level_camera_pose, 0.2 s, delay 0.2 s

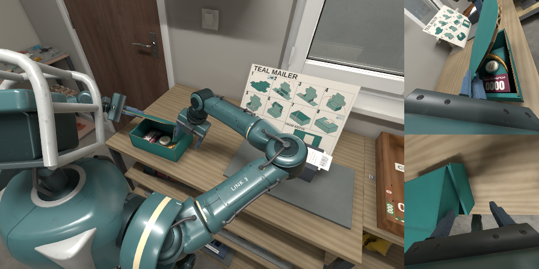R -68 579 590, -30 94 14, 83 33 -45, 79. L -269 562 725, 91 41 4, -31 74 -59, 5. Base. Camera 701, -1 69 73, 100 2 0
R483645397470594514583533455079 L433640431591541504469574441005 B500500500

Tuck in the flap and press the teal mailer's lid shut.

R476622394495600501588504452080 L432643430593537507472580447000
